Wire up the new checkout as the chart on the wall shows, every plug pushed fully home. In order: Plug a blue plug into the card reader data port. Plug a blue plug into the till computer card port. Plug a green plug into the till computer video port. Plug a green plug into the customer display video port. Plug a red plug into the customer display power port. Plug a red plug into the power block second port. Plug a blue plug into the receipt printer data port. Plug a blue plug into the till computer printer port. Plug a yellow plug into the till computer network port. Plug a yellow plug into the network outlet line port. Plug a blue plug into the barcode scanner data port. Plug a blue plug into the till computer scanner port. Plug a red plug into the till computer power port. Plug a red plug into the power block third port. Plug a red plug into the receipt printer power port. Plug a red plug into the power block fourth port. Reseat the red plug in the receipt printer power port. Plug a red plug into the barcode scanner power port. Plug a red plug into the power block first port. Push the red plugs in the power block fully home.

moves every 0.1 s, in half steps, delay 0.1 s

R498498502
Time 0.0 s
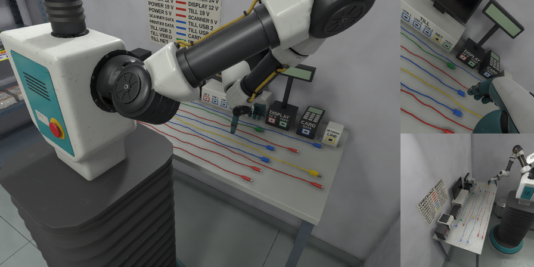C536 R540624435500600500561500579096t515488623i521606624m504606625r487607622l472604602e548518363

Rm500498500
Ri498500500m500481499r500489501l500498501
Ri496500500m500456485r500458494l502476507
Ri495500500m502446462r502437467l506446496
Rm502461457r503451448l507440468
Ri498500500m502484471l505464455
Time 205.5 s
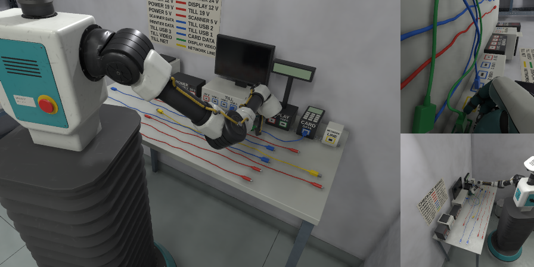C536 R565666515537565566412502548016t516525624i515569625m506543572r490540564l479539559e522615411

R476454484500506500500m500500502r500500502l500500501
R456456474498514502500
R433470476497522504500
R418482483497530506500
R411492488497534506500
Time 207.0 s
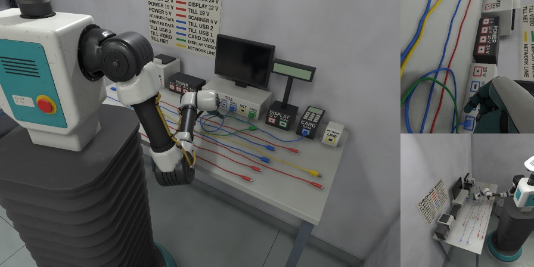C536 R527660505560572535450500587019t516523625i515571625m506543574r490540566l479539559e487638395

R496498501500500500500 B502497495
B509488481
B516476463
B521468451
B521467450
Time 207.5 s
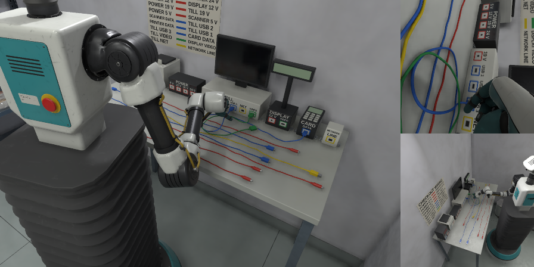C536 R539660499563571530457500590019t516523625i515571625m506543574r490540566l479539559e492638393

R506500501 B518474460
B510486477
hold
hold
hold
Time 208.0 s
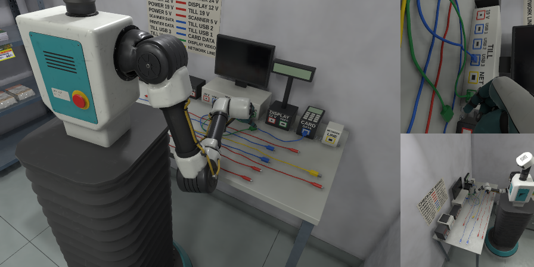C536 R560661491565572524466500594019t516523625i515571625m506543574r490540566l479539559e501638389

hold
hold
hold
hold
hold
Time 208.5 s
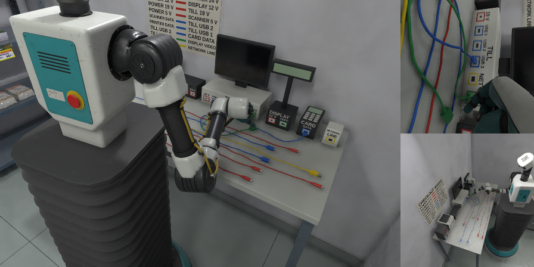C536 R560661491565572524465500594019t516523625i515571625m506543574r490540566l479539559e502638389

R504518521
R515542539
R517548540
R514536527500502500500
R508526514
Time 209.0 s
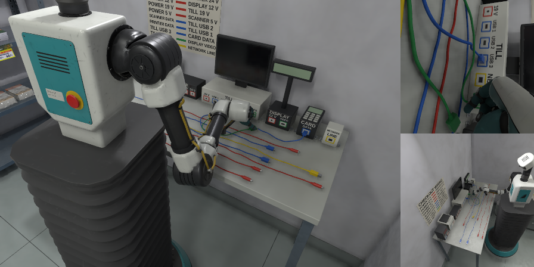C536 R562669498565572523466500594019t516523625i515571625m506543574r490540566l479539559e500639397

R505520505t500507500i500495500
R500512500
R498506500t500507500i500495500
R498502500t499506500i500495500
Rt500506500i500495500
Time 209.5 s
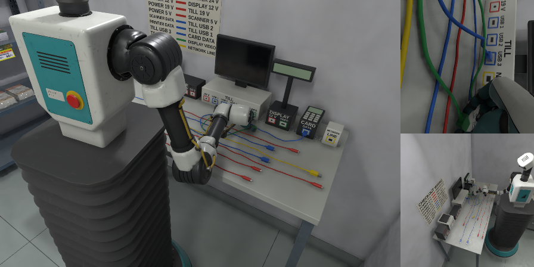C536 R563673498565572523466500594010t515530625i515566626m506543574r490540566l479539559e499639398

Rt500502499
Rt501507498i501493498r500500499
Rt502514495i502486495m500500497r500500497l500500497
Rt502519494i503482494l501500497
Rm500500497r500500497
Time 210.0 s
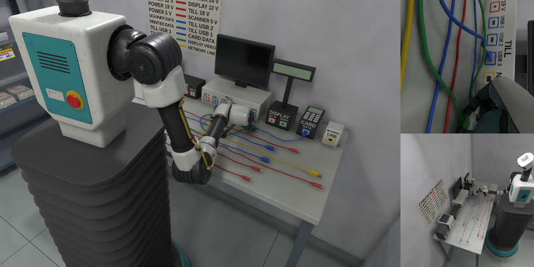C536 R563673498565572524466500594006t514533624i515564625m506543572r490540564l478539558e499639398

Rm500500497r500500497l501501498
Rm500500497l501500498
Rm500500497r500500497l500500498
Rm500500497l500500498
Rm500500497r500501497l500500498
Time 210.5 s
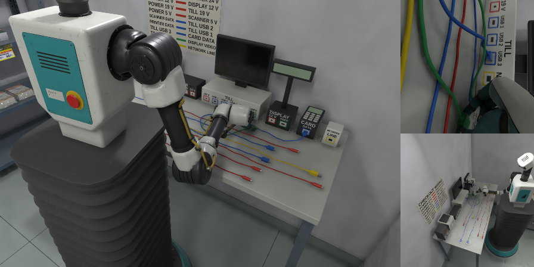C536 R563673498565572524466500594005t514533624i515564625m507543568r490540560l479540554e499639398

hold
R498488500m500500497l500501498
R498466500500498500500m500501498r499501498
R509448495498492498500t502514495i502485495
R523446486496480497500t502509497i501490497m500501499r500501499l500501499
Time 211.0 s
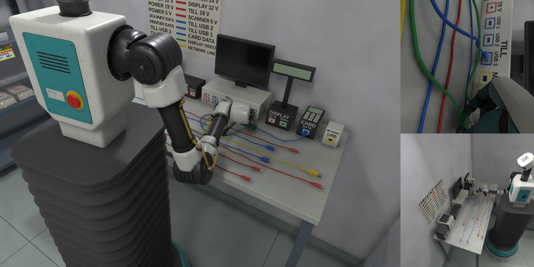C536 R564668498565572525464500593006t514533624i515564625m507544563r490541556l478541551e502639397

R535456476496470499500t502507498i501492498r500502499
R542464471496464499500t502509498i502491498
R544468469496462499500r500501500
R544474469494462497500t501511497i502489497
R546478468494462497500t501512496i501487496
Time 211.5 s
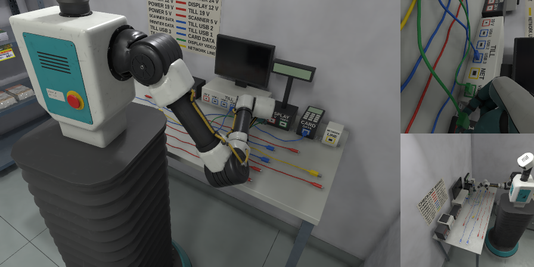C536 R574659491557572540438505579007t515533625i516564626m507545563r490543556l478542551e527624384

R548482468496462499500t501514495i501485495
R550486468496462499500t501515495i502484494
R550488468494462499500t502517495i503482494
R539488474496470499500i503483494
R519490487t502515496i503486496
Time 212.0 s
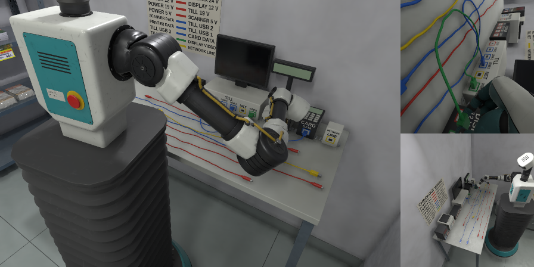C536 R586656483543573553417509555006t515533624i515563625m507545563r490543556l478542551e543607381

Rt501513496i502487496
Rt501508498i501492498
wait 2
Rt501508498m500500501
R498498502
hold
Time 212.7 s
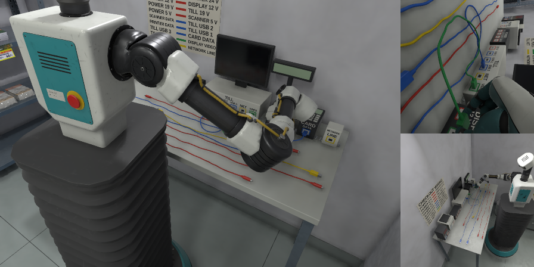C536 R587656483542573554416509554007t515532625i516564626m507545563r490543556l478542551e543606381

hold
hold
R509518516
R521540532498500500500
R522546538
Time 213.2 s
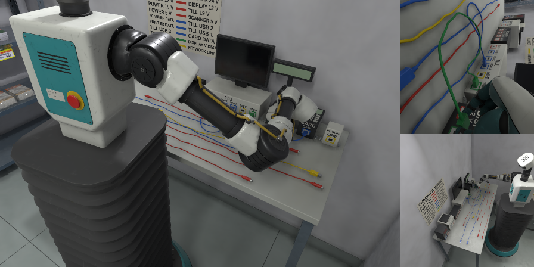C536 R588659485542573554416509554007t515532625i516564626m507545563r490543556l478542551e542608383

R518536536498500500500t502510497i501490497
R516522527498500500500t501512496i501488496
R511512520t501510497i501490497m500500499
R504502511t501511497i502488497
Rt501508498i501492498
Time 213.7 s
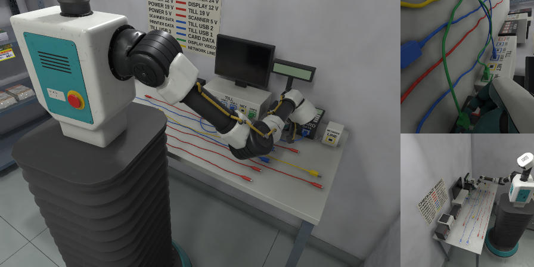C536 R593667493542574553416509553006t515533624i515564625m507545563r490543556l478542551e538616400

hold
R498496498m500500501
Rl500500501
R500496500
R502494502498496498500
R501494504496494497500
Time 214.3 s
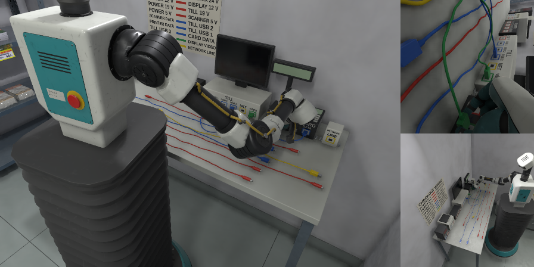C536 R593667493542574553416509553007t515532624i515564625m507545563r490543556l478542552e538616402

R501496506
R501498506
R501496506
R501496504i502490498
R501496504t500510497i502489497l501500500
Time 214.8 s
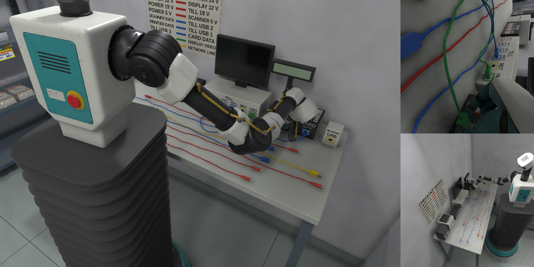C536 R594667494541574553415511551007t516532624i515564625m507545563r490543556l478542552e538615405

Rt500512496i502487496
Rt500514496i502485495m500500499l500500499
Rt500515495i502484494
Rt501520493i503479492
R501494504t502531487i505470487m500500501l501500500
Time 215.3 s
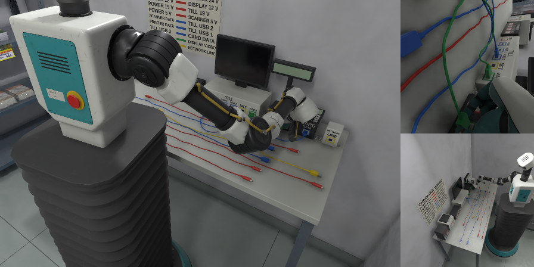C536 R594667494541575553415511551006t515533624i516563625m507545563r490543556l478542551e538615406

R503492507500500500500t503533485i506469485
R505492509500498500500
R504490511500496500500i506468485m500501499
R504492511500496500500
R506492511
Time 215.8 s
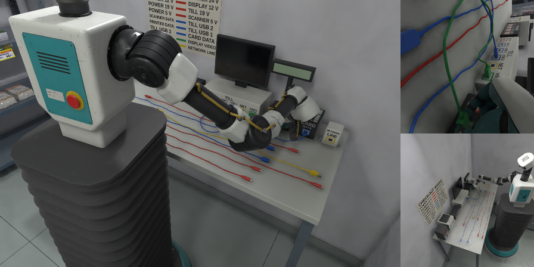C536 R595666494540575553414511550005t516534624i515563625m507545563r490543556l478542551e539615408

R506500509
R506504509t501531486
R506504509
hold
R506492511
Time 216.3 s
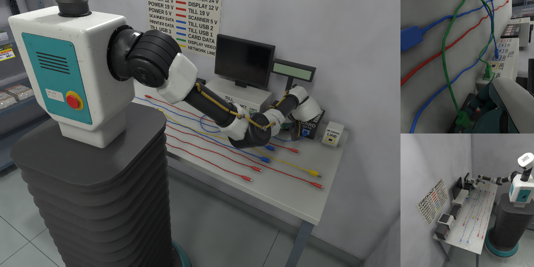C536 R595667495539575553413511548005t517534624i515563625m507545562r490543556l478542551e539614410

R506486513
R506486513
hold
R506498511
R506504511t499531486
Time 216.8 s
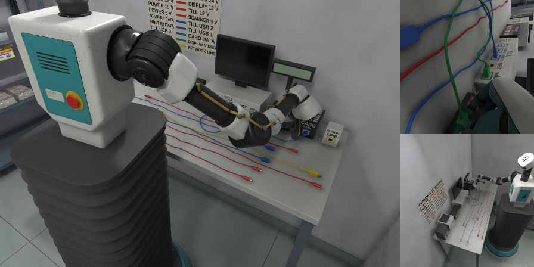C536 R595666495539576553413511548005t517534624i515563625m507545562r490543556l478542551e539614410

R506502513
R504500511
R506496511
R506492513
hold
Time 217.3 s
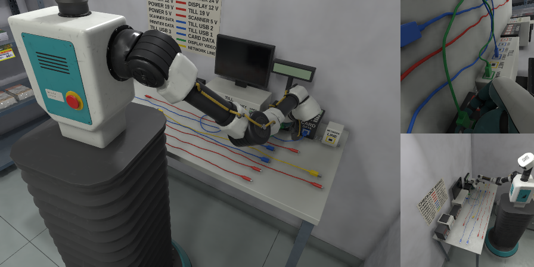C536 R596667496539575553413511549005t516534624i515563625m507545562r490543556l478542551e539614412

hold
hold
R501494504
R496494499t499524491i505474490
R496496499t500508498i502491498
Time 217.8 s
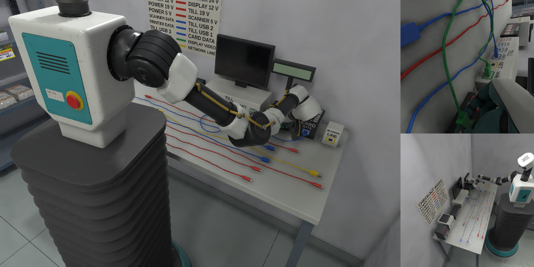C536 R596667495539575553413511549005t516534624i515563625m507545562r490543556l478542551e539614411

R496496499t500499500i500501500
Rt501497500i500503500
Rt500496500i500505500
Rt499493500i500505500m500499505r500498503l500498504
Ri500502500m500499506r500499503l500499503
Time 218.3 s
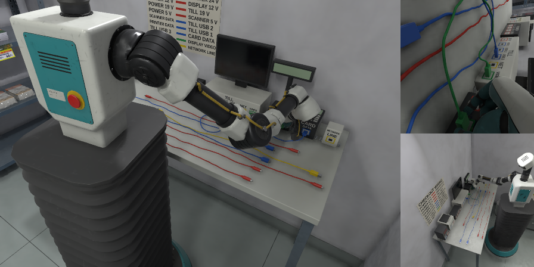C536 R595667495539575553413511549012t516529624i515568625m507545563r490543556l478542551e539614409

Rm499500506r500498506l500498506
Rt500499500m499500506r500500504
Rm500499505r500500504l500500503
R496492497m500499504r500500502l501500502
R495476493m500500502r500500502
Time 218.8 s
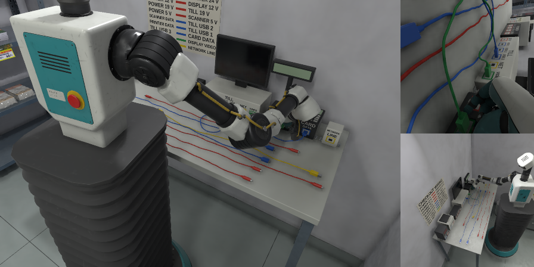C536 R595667495539575553413511549017t515524624i515569625m506543573r490541564l478539558e539614409

R492458488500502500500t500501500r500499502l501500502
R490454476500510502500t500506499i500494499l500500501
R485462471502516502500t500502500i500497500m500500501
R488476478502514502500t500506499i501494499m500500499l500500499
Rt500499500i500501500m500500501l501500500
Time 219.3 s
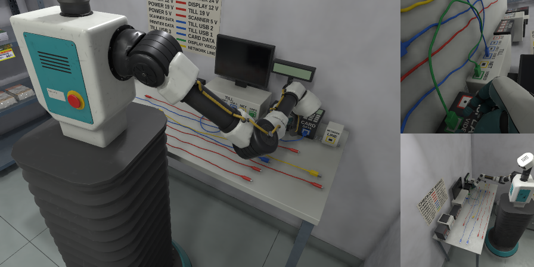C536 R594659491543575550417510555012t515528624i515566625m506544574r490540566l479539560e541613398

Rl501500500
R498498502m500500501l500500501
hold
Rt499499501i499502501
Rt500491502i499511502
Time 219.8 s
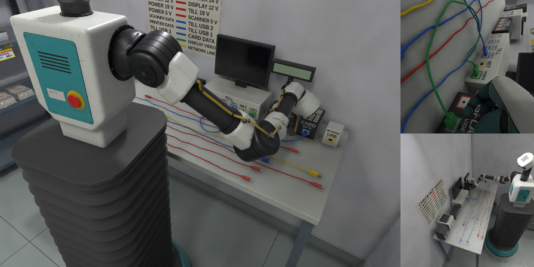C536 R593658490543575550418509556013t515527624i515567625m506544575r490540566l479539560e541613396

Rt500477502i499525502
Rt500468499i500529499
Rt500471497i501525496
hold
hold
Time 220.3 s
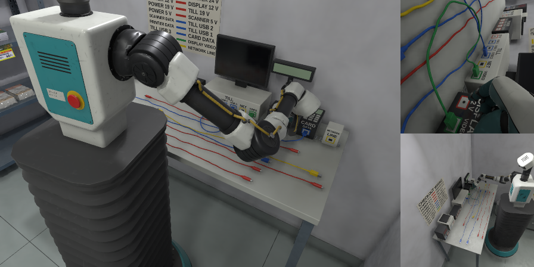C536 R593658490543575550418509556065t515492624i515600626m506544575r490540566l479539560e541612396

hold
hold
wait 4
R498496489500516502500t500513501i500491501
R498494479499530504500t500516501i500488501
R499492473501538506500t500513498i500487498
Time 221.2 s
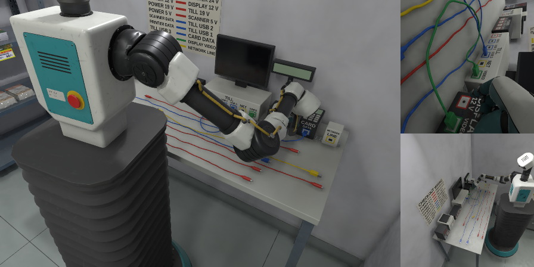C536 R594658490544576548420509559066t515492624i515602625m506544575r490540566l479539560e541613394

R499492473503538507500t500509493i500488490
R498494475503538507500t501511485i501487483
R498494477501538506500t501510485i501490486
R498494477501540506500t501511490i501490493
R500494478501540506500t501511495i501490498
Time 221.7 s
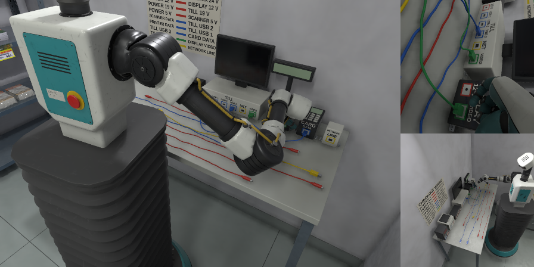C536 R594658482553578533444504582031t516514611i516578609m506544575r490540566l479539560e539611382

R500496476501538506500t501509499i501495500
R500498476501538506500t500502500i500495500
R500498476501538506500t500499500i500497500
R500498478503538505500t500499500
R500500478501540504500t500503500
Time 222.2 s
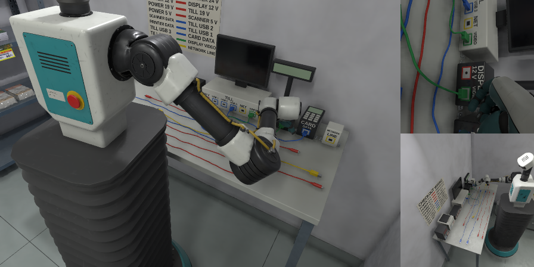C536 R595657475556581514474501597017t517523607i517567608m506544574r490540566l479539560e536613377

R500502478501540506500t500500499i500499500
R502500478501540506500t500503499i501496499m500500499r500500499l500500499
R502502478501538506500t500501499i500499499r499500500
R502502478501538506500t500504500i500497499m500500499r500500499l500500499
R502502476501538506500t500501501i499502501m500500501r500500501l501500500
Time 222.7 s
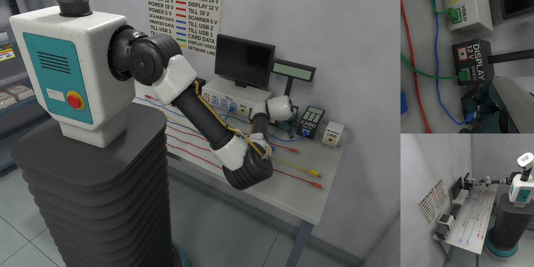C536 R596658468553585495512499599013t517526606i518565607m506543574r490540565l479539559e532617376

R502502476501538506500m500500501
R502504476501540506500
R502504478501538506500i500501500
R502502480499536506500
R500500486499522504500
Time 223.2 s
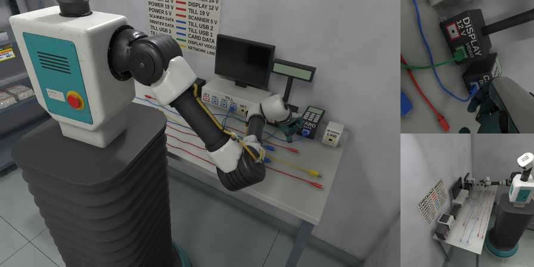C536 R596660461543588480544499590013t517527607i517567608m506543574r490540566l479539559e529621379

hold
hold
hold
R513528508500502500500
R524558512
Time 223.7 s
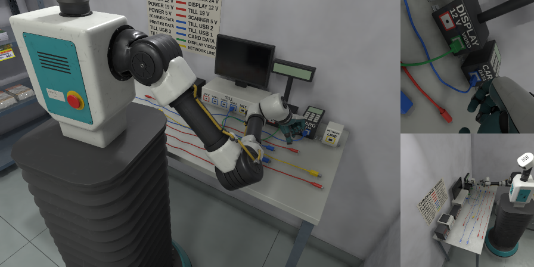C536 R596661460540588477550500586013t517527607i517567608m506543574r490540566l479539559e528622381

R522566512498502500500
R517548509
R509534504
R506524499t501505500i501495500
R501516496
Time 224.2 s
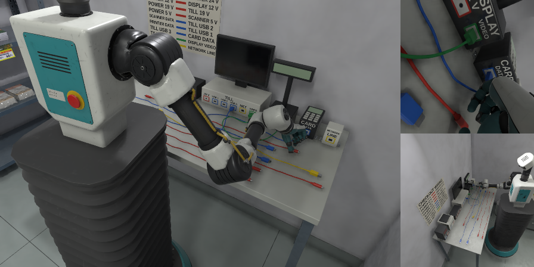C536 R602674462540588475552501586013t517527607i517567608m506543574r490540566l479539559e523628388

R498508498i500495500
R498502500t500502500i500495500
Ri501495500
Rt500502500i501495500
Rt500503500i501495500
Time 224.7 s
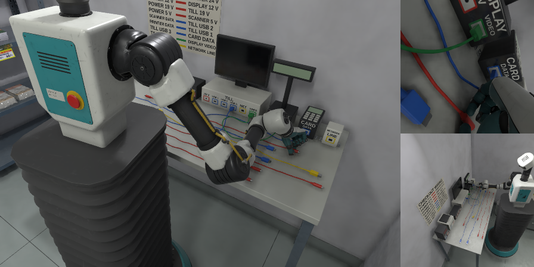C536 R602676462540588475552500586003t518533607i518559608m506543574r490540566l479539559e523628389

Rt500500499i500499500
Rt500504497i500496497m500500499r500500499l500500499
Rt501510494i501491494m500500497r500500497l500500497
Rt501511494i502490494
Rt501506497i501493497m500500497r500500497l501500497
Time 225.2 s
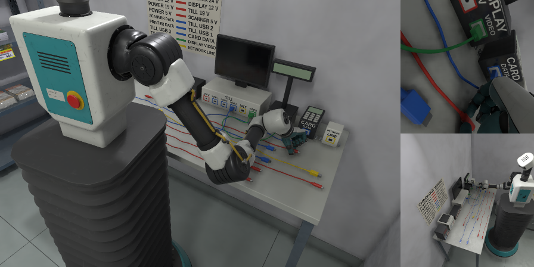C536 R602676462540588475552500586001t518534606i519556607m506544572r490540564l479539557e523628389

Rt501504498i501495498m500500497r500500497
Ri501495497m500500497r500500497l501501498
Rm500500497r500500497l500500498
Rm500500497r500500497l500500498
R498486500
